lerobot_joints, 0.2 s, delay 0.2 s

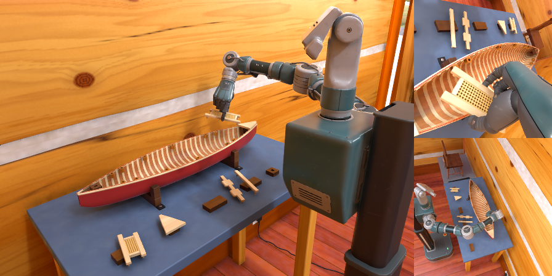R joints 102 35 -96 52 -52 96 73, 631 -198 197, 21 -1 -98, -54 83 -12, 38, tips 15 11 124, 15 83 125, 6 45 62, -10 43 56, -22 42 51. Torso joints 666. Base. Camera -299 711 650, 69 -60 -40, -66 -75 -3
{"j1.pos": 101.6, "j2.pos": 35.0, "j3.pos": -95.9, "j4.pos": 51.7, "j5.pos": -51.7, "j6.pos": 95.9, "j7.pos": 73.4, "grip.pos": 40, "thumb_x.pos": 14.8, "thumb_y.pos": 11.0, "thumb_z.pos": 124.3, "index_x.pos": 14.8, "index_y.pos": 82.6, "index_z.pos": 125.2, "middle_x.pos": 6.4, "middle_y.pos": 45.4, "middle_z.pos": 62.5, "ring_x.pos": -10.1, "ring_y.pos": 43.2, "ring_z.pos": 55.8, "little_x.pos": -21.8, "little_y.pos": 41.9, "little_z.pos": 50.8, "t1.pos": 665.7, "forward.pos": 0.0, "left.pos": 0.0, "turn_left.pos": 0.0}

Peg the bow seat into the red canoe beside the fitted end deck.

{"j1.pos": 100.3, "j2.pos": 37.8, "j3.pos": -95.8, "j4.pos": 57.5, "j5.pos": -48.9, "j6.pos": 86.9, "j7.pos": 91.6, "grip.pos": 24, "thumb_x.pos": 16.1, "thumb_y.pos": 27.1, "thumb_z.pos": 123.2, "index_x.pos": 16.2, "index_y.pos": 65.7, "index_z.pos": 123.3, "middle_x.pos": 6.4, "middle_y.pos": 44.6, "middle_z.pos": 63.0, "ring_x.pos": -10.2, "ring_y.pos": 43.5, "ring_z.pos": 55.7, "little_x.pos": -21.4, "little_y.pos": 41.9, "little_z.pos": 50.8, "t1.pos": 665.7, "forward.pos": 0.0, "left.pos": -0.1, "turn_left.pos": 0.0}
